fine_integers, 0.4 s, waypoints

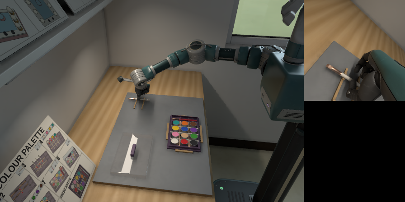R 682 -269 35, 0 0 -100, 1 -100 0, 9, tips 18 30 107, 18 64 108, 6 44 74, -10 40 66, -21 39 60. Base. Camera 475 836 798, 10 -81 -57, -99 -13 1
68210,-26942,3523,31375,89,50,871,1783,3038,10679,1785,6427,10822,637,4393,7396,-1001,4012,6605,-2119,3882,5989,0,0,0

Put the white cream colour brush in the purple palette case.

68207,-26963,1914,31373,102,48,0,1783,3538,10679,1905,5596,10833,635,4394,7407,-1009,4064,6551,-2099,3925,5963,3,9,-1
